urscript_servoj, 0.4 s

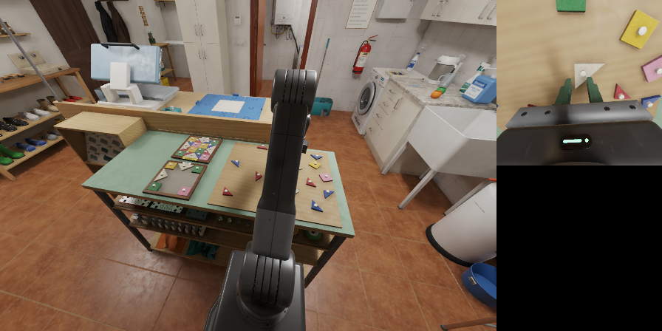R joints 1 50 69 0 62 9, 647 -73 73, 0 1 -100, -17 -99 -1, 29. Torso joints 478. Base. Head 11 42. Camera -85 15 666, 73 15 -67, 20 -98 0
servoj([0.0152, 0.8653, 1.2047, 0.0062, 1.0744, 0.1495])
rq_move(189)
set_torso([0.478])
set_base([0.000, 0.000, 0.0000])
set_head([0.1975, 0.7316])

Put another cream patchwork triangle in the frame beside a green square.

servoj([0.0306, 0.8827, 1.2084, -0.0007, 1.0445, 0.1393])
